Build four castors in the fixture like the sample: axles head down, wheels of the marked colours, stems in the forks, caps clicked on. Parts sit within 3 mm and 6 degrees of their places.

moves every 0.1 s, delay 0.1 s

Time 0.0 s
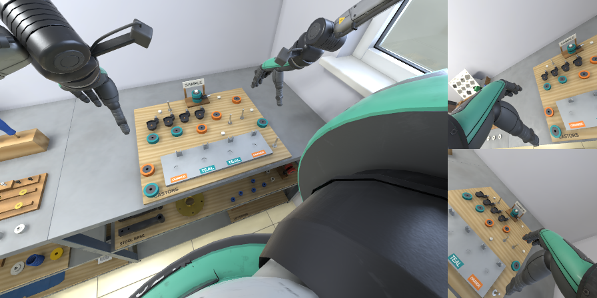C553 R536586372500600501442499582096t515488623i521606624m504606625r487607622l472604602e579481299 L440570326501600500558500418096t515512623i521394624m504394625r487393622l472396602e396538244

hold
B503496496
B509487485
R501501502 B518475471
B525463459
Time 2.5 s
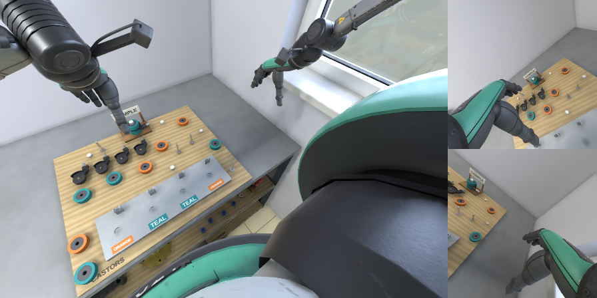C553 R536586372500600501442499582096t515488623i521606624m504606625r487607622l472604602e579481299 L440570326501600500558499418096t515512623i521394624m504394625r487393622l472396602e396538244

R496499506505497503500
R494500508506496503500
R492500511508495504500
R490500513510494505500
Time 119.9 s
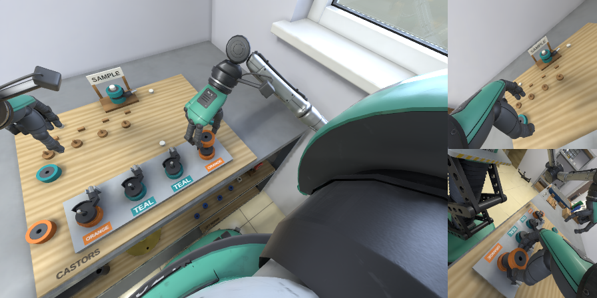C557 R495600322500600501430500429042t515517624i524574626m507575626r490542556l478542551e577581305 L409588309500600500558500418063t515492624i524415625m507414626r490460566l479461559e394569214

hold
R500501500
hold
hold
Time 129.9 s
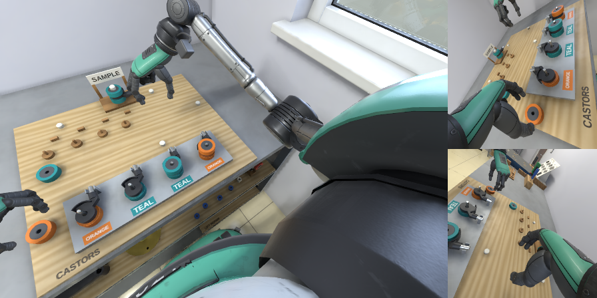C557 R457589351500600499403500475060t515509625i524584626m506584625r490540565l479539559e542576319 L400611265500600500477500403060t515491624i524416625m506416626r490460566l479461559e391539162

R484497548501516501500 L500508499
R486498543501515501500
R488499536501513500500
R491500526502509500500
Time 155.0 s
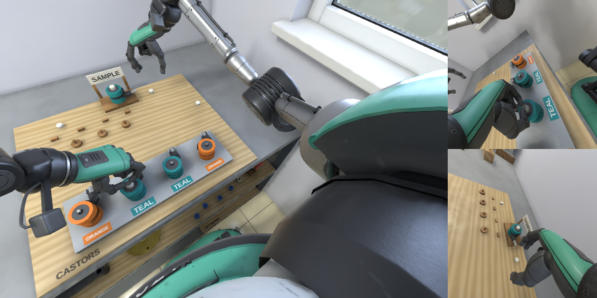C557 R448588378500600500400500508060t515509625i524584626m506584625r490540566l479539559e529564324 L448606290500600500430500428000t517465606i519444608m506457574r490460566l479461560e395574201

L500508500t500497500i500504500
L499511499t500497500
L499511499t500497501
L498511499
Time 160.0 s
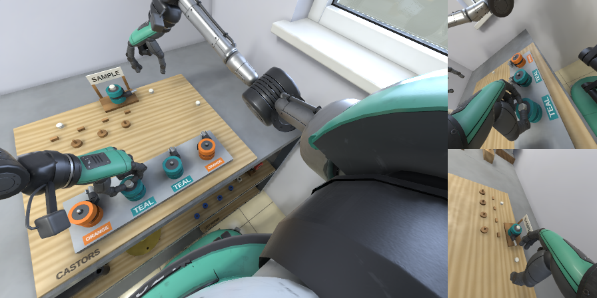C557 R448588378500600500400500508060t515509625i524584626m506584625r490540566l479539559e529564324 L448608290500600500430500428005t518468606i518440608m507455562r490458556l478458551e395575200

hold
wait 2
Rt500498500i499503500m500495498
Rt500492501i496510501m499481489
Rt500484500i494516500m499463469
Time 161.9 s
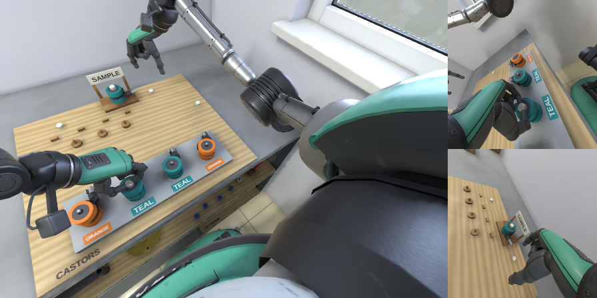C557 R445589382500600500403500526048t515504626i515590625m506544574r490540566l479539559e528564324 L448608290500600500430500428008t518469606i518438608m507455562r490458556l478458551e395575200

R491509512500519501500t500504494i501489483 L498486501t500507501i499493499m500501503r500501502l500501502e495493503
R491512512501519501500t500509487i501490489 L494478503500498500500t500504500m500502507r500501504l500501503
R492517511501519500500t501511483i502490496 L486472507500495500500t499502499m500501508l501502506
R491521511500519500500t501510486i501491499 L474471512500490500500i500499500m500501507r500501506l500501503
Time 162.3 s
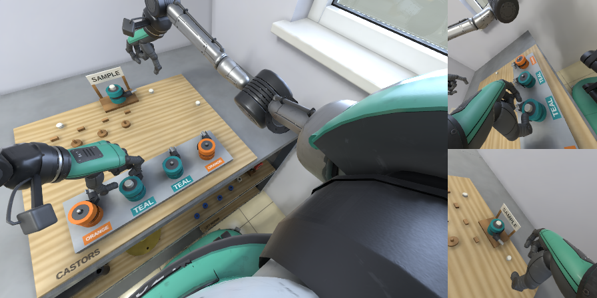C557 R441594387500600500414500551034t515511617i516576608m506544574r490540566l479539559e525565323 L446601291500600500432500427016t518475607i517432607m507456567r490459559l478459553e394572201

R491526511500518500500t501510493i501495500 L464474517500486500500m500500505l501502504
R492530510501516500500t501510498i500498500 L459480520500485500500r500501505l501501503
R494534509501514500500t500501499i501497499r500500499 L456485522500484501500m500500502r500500502l501501503
R495536507500511500500t500497500i500499500r500500499 L455488522500483501500r500500502
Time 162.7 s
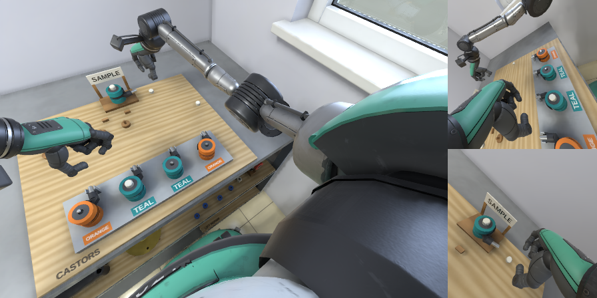C557 R438603391500600500428500570020t517521607i517569608m506544574r490540566l479539559e520566320 L433592297500600500445501416016t517475606i517432607m507457573r490460564l479461558e391568203

R496535504500508500500t500500499r500500499 L457491521500484500500l500500501
R498529502501505500500t500502500r500500501 L461494519500485500500
R499521501t500504500r500500501 L469497516500488501500
R500512500t500501500i500499500 L479498511501492501500
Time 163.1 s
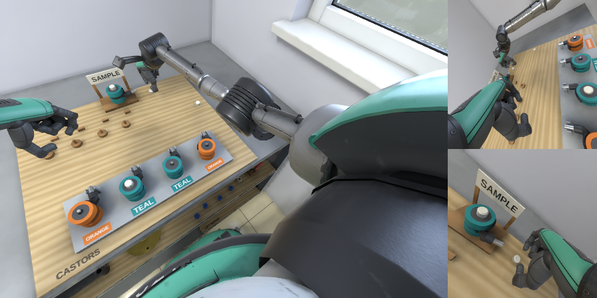C557 R437619393500600500438500578018t517523606i517568608m506544574r490540566l479539559e515566317 L413588307500600500468500405016t517475606i517432607m507457574r490460566l479461559e390565206

R500506500t500503499i500496498m500500498r500500498l500501499 L488500506501495501500
Rt500501500i500501500m500500501r500500499l501500500
Rt501502500m500500501
Rt500500501r500500501l500500501 L500499500500500500500
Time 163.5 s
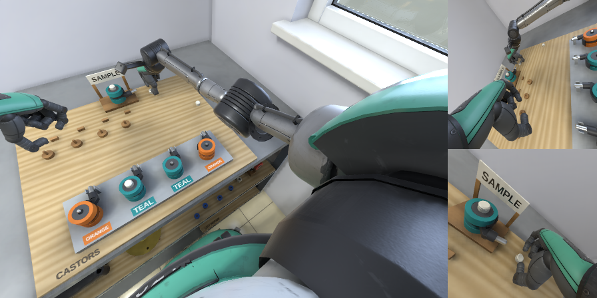C557 R437621393500600500438500578015t517525606i517567607m506543574r490540565l479539559e514567317 L409588309500600500474500403016t517475606i517432607m507457574r490460566l479461559e390565207

hold
hold
hold
R501503500t500504500i500496500
R501506500t500505500i500495500
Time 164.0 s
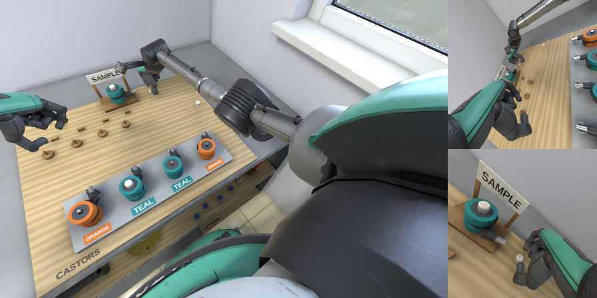C557 R437621393500600500438500578016t517525607i517569608m506544575r490540566l478539560e514567317 L408588309500600500474500403016t517475606i517432607m507457574r490460566l479461559e390565207

R501506500t501505500
R500505500i501495500
R500503500i501495500
R500501500t500501500i501495500
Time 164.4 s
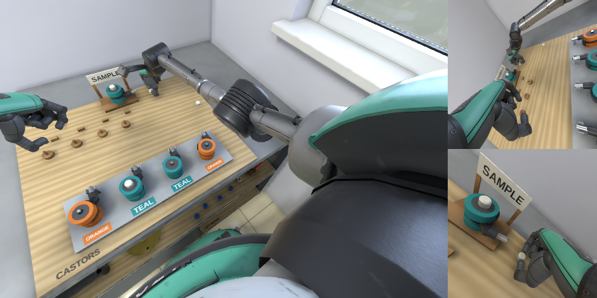C557 R437624393500600500438500578008t517530607i518564608m506544575r490540566l478539560e514567317 L409588309500600500474500403016t517475606i517432607m507457574r490460566l479461559e390565207

Rt500502500i499500500
Rt500500499i500499499m500500499l501500499
Rt500502498i500497498m500500497r500500497l501500497
R500499500t500502498i501495498
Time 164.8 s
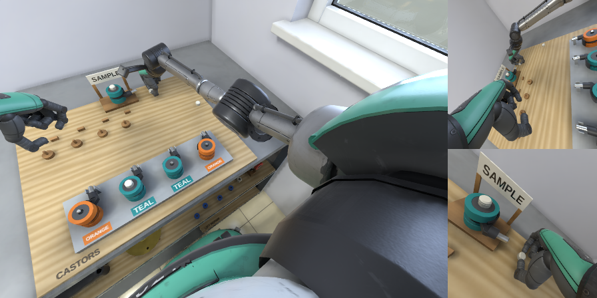C557 R437624393500600500438500578007t518531606i518562608m506544574r490540566l479539559e513567317 L408588309500600500474500403016t517475606i517432607m507457574r490460566l479461559e390565207

R500495500t501504498i501495498m500500497r500500497
R501490498m500500497r500500497l501500497
R505482489500496500500t500504499m500500497r500500497
R509476478500491500500i501495498m500500497
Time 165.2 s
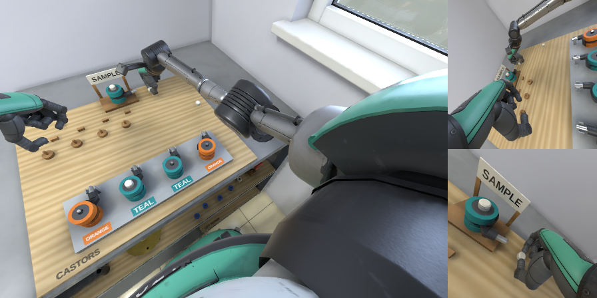C557 R437621393500600500437500578005t518532606i518560607m506544570r490540562l479539556e514567317 L409588309500600500474500403016t517475606i517432607m507457574r490460566l479461559e390565207

R514476466500487500500m500500497r500500497l500500498
R518479457499484500500
R520483452499481499500m500500497r500501497l500500498
R520486451499481499500
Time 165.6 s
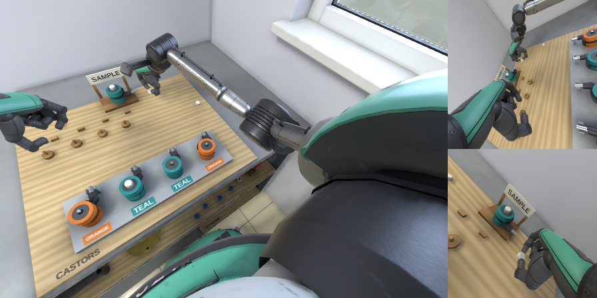C557 R443612378499600501423499564005t518532606i519560608m506544567r490540559l479539553e529577316 L408588309500600500474500403016t517475606i517432607m507457574r490460566l479461559e390565207

R519489451499481499500m500500497l500501498
R519491451499480500500
R520493451498480500500m500501498r499501499
R520494452498481499500
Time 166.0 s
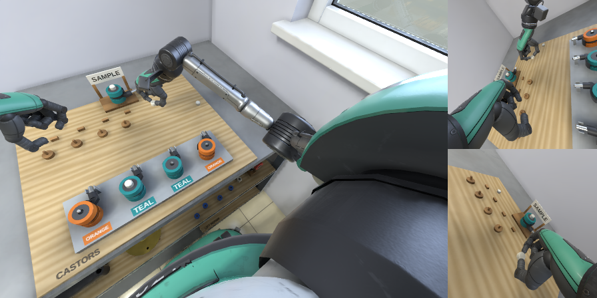C557 R451607357499600501409499540005t518532606i519560608m506544564r490541557l479540552e544583313 L408588309500600500474500403016t517475606i517432607m507457574r490460566l479461559e390565207

R519495452499481499500l500501499
R519496451499481500500r500501499
R520497451499481500500
R520498451499481499500
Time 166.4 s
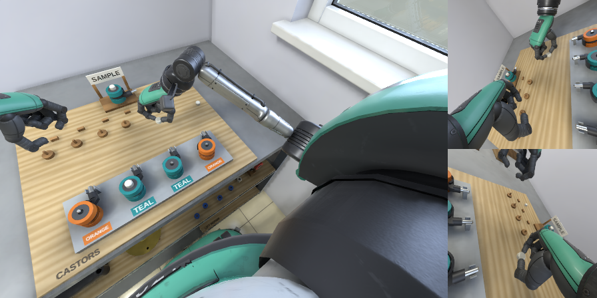C557 R460605337499600501401499515005t518532606i519560608m506545563r490542556l478541551e556586309 L408588309500600500474500403016t517475606i517432607m507457574r490460566l479461559e390565207

R520499452499481499500
R519499453499481500500
R518499455498482500500
R516500460498484499500
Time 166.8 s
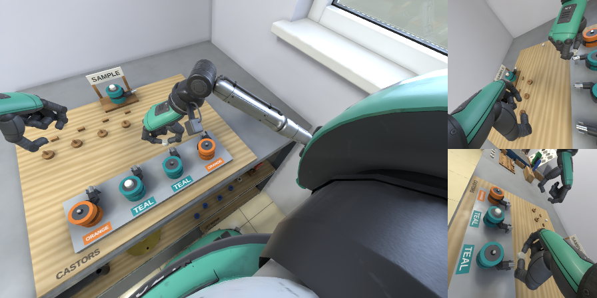C557 R468604317499600501401500487005t518532606i519560608m506545563r490542556l478541551e567585306 L408588309500600500474500403016t517475606i517432607m507457574r490460566l479461559e390565207

R511501472499489499500
R507501483499493500500
R503502492
R501502497
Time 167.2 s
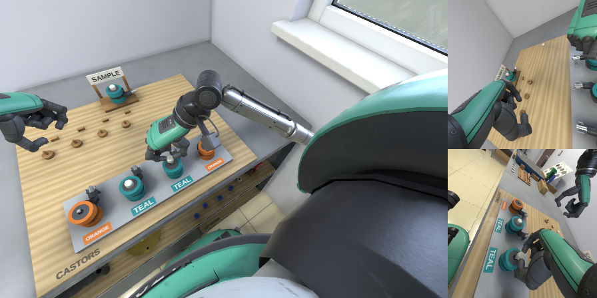C557 R472605307500600500404500473005t518532606i519560608m506545563r490542556l478541551e572585304 L408588309500600500474500403016t517475606i517432607m507457574r490460566l479461559e390565207

hold
R500501500
hold
R500500500
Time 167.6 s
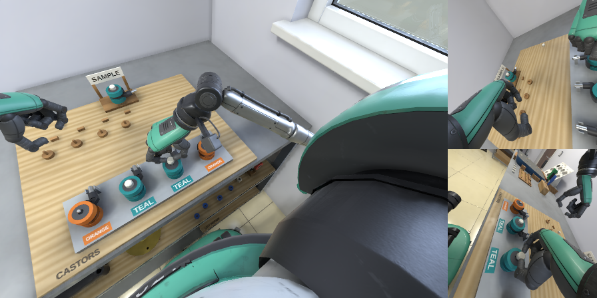C557 R472606306500600500404500473005t518532606i519560608m506545563r490542556l478541551e573585303 L408588309500600500474500403016t517475606i517432607m507457574r490460566l479461559e390565207

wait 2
R500500500
R500501500
R500503500
R500504500
R500505500
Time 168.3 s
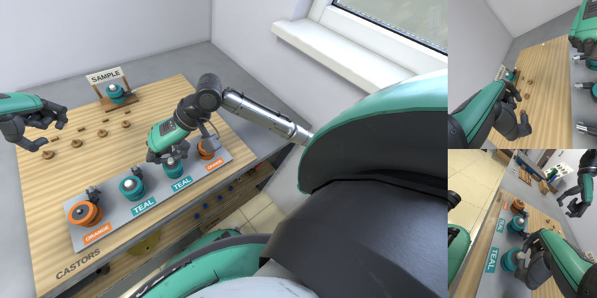C557 R472606307500600500404500473005t518532606i519560608m506545563r490542556l478541551e573585303 L408588309500600500474500403016t517475606i517432607m507457574r490460566l479461559e390565207

R500505500
R500504500
R500502500
R500501500t500502499i500496499r500501500l500500501
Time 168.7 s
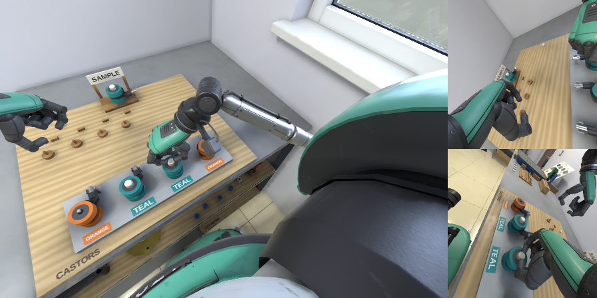C557 R472608307500600500404500473005t518532606i519560608m506545563r490542556l478541551e573585303 L408588309500600500474500403016t517475606i517432607m507457574r490460566l479461559e390565207

Rt500500499i500497499m500500502r500500502l501500502
Rm500499503r500500503l501499503
Rm500499504r500499503
Rt500501500i500498499m500500502
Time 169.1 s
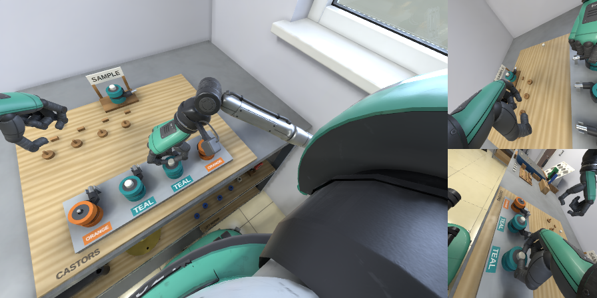C557 R472608307500600500404500473005t518532606i518560608m506544565r490542558l479541553e573585303 L408588309500600500474500403016t517475606i517432607m507457574r490460566l479461559e390565207

Ri500499500m500501499r500500499l500501499
R500499500t500499500i500501500m500501497l500501499
Ri500501500
R500498500t500497501i500502500m500500499r500500499l500500499
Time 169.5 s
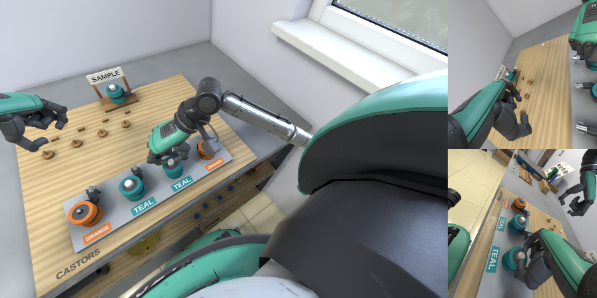C557 R472608307500600500404500473007t518531606i518561608m506545564r490542558l478541553e573585303 L408588309500600500474500403016t517475606i517432607m507457574r490460566l479461559e390565207

R500496500t500498500
R500495500
R500494500t500500499i500502500m500499505r500499503l500499503
R500494500t500501500m500500506r500497504
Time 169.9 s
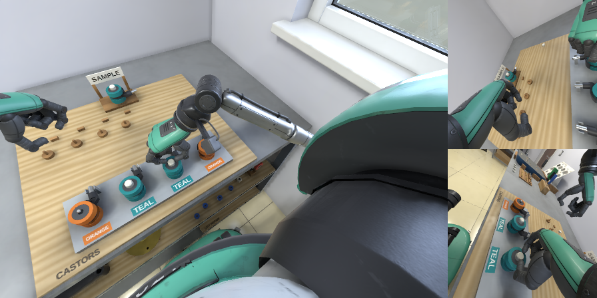C557 R472607307500600500404500473010t518529606i518563608m506545564r490542558l478541552e573585303 L408588309500600500474500403016t517475606i517432607m507457574r490460566l479461559e390565207

Rm500500506r500499506
Rm500500506l501498503
Rr500501503l501498503
Rm500499503r500500502
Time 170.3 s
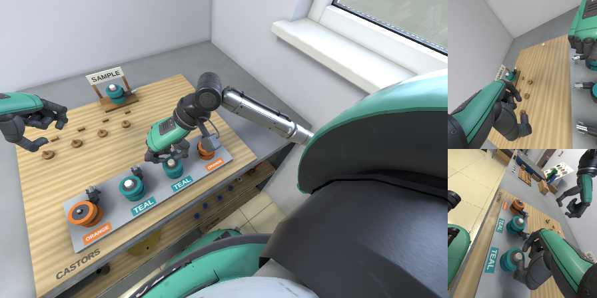C557 R472606307500600500404500473009t518530606i518564608m506544572r490540563l479539556e572585303 L408588309500600500474500403016t517475606i517432607m507457574r490460566l479461559e390565207

Rt500503500i500497500m500500502r500500502l500501503
R500499499t499505500i500494500m500500501l500501502
hold
Rt500503500i501494499
R500501500i501494499
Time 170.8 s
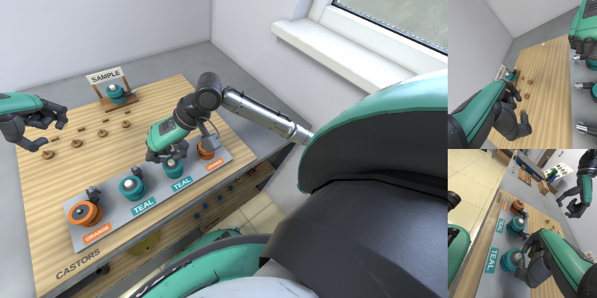C557 R472606307500600500404500473003t517534606i518560608m506544574r490541566l479539559e572585303 L408588309500600500474500403016t517475606i517432607m507457574r490460566l479461559e390565207

R500503500i501495500
R500506500t500502500i500495500
R500508500t500503500i500496500
R501510500t500503500
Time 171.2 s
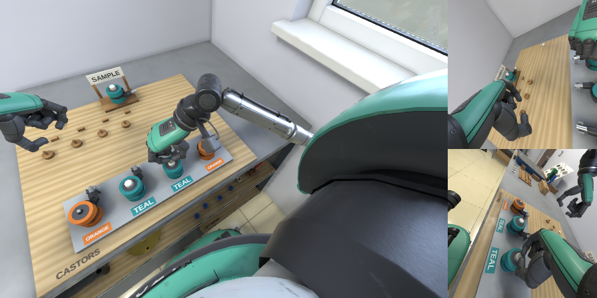C557 R472606307500600500404500473000t518536606i519554607m506544574r490541566l479539559e573585303 L408588309500600500474500403016t517475606i517432607m507457574r490460566l479461559e390565207

R502510500t500503501
R501510501
R501510501t500502502
hold
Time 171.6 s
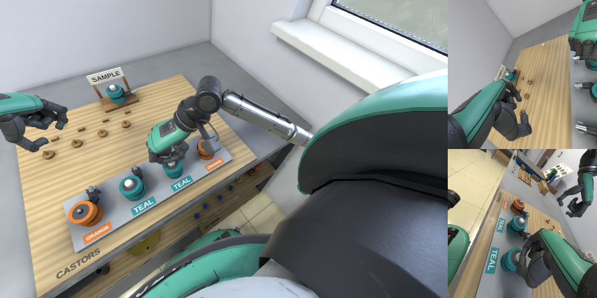C557 R471607307499600500404499473000t517539605i519551606m506544574r490541566l479539559e573585303 L408588309500600500474500403016t517475606i517432607m507457574r490460566l479461559e390565208

Rt500502502
hold
R501509500t500496502i499507502
R501505500t500489502i498515502
R501500500t500484502i497520502
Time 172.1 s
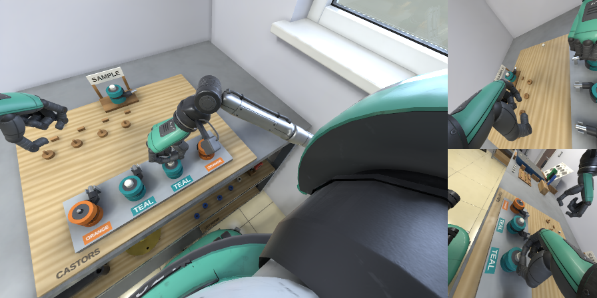C557 R471607307499600500404499473000t517540605i519552606m506544574r490541566l479539559e573585303 L408588309500600500474500403016t517475606i517432607m507457574r490460566l479461559e390565208

R501497500t500485502i497519502
R501496500t501487502i499506500
R500498500t500496501i500497500
R500501500t500502500i501494500
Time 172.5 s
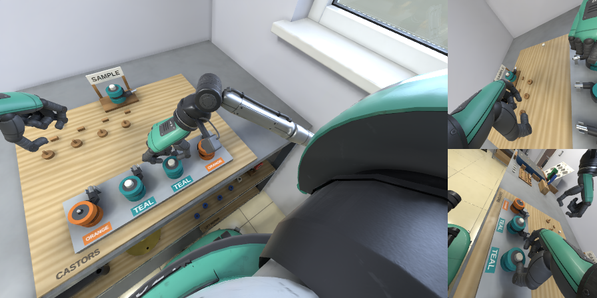C557 R472606306500600500404500473019t517524606i517572608m506544574r490541566l479539559e573585303 L409588309500600500474500403016t517475606i517432607m507457574r490460566l479461559e390565207

R500504500t500506499
R500506500
R500505500t500503500
R500503500t500501500
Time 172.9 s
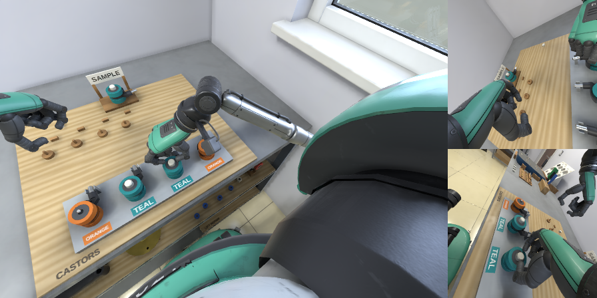C557 R472608307500600500404500473013t518527606i518566608m506544574r490541566l479539559e573585303 L408588309500600500474500403016t517475606i517432607m507457574r490460566l479461559e390565207

R500502500
hold
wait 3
Rt500504500i500495500
hold
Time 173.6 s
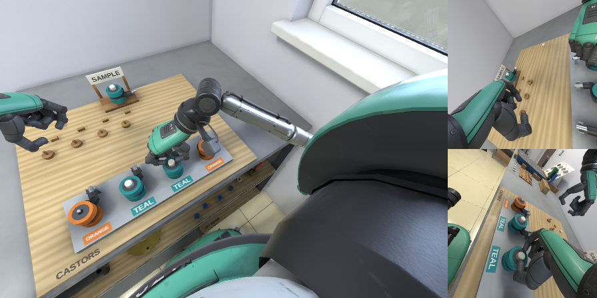C557 R472609307500600500404500473012t517528606i518566608m506544574r490541566l479539559e573585303 L408588309500600500474500403016t517475606i517432607m507457574r490460566l479461559e390565207

Rt500504500i500495500
Rt500503500i501495500
Rt500498500i501495500
Rt500499499i500498499
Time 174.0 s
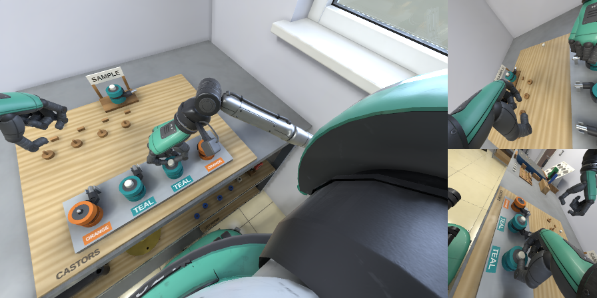C557 R472609307500600500404500473006t517532606i518561608m506544574r490541566l479539559e573585303 L408588309500600500474500403016t517475606i517432607m507457574r490460566l479461559e390565207

Rt500502498i500497497m500500498r500500498l500500499
Rt501506497i501496497m500500497r500500497l501500497
R500499500m500500497
R500497500t501506498i501494498m500500497r500500497
